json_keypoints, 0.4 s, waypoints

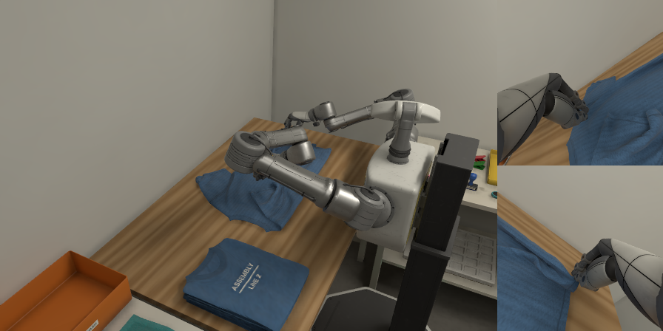R 659 -487 72, 37 3 -93, 93 6 37, 0, tips 19 54 131, 27 60 136, 7 58 136, -11 52 131. L 546 14 136, 34 2 -94, -94 -6 -34, 0, tips 18 -44 134, 25 -55 136, 6 -54 135, -11 -55 132. Base. Camera -118 1248 1073, 43 -73 -54, -86 -50 -1
{"right": {"points": [614.6, -489.9, 183.2, 649.4, -487.4, 68.0, 668.0, -486.2, 75.3], "thumb": [19.4, 54.1, 130.8], "index": [27.0, 59.8, 136.3], "middle": [6.9, 58.5, 135.8], "ring": [-10.9, 52.1, 131.2]}, "left": {"points": [505.4, 11.5, 249.3, 536.7, 13.7, 133.0, 555.5, 14.9, 139.8], "thumb": [17.6, -44.2, 133.5], "index": [25.2, -54.9, 135.9], "middle": [6.3, -53.8, 134.9], "ring": [-10.9, -55.2, 131.5]}, "base": [0.0, 0.0, 0.000]}

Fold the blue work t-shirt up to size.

{"right": {"points": [600.5, -491.6, 175.9, 638.6, -488.5, 61.7, 656.9, -487.2, 69.6], "thumb": [23.2, 82.8, 113.2], "index": [19.8, 34.4, 123.5], "middle": [5.6, 45.4, 128.8], "ring": [-10.9, 52.5, 131.2]}, "left": {"points": [478.3, 9.3, 224.4, 512.8, 11.9, 109.1, 531.4, 13.1, 116.4], "thumb": [17.5, -45.9, 133.0], "index": [24.4, -52.6, 135.0], "middle": [6.3, -53.7, 135.4]}, "base": [-0.1, 0.0, 0.000]}
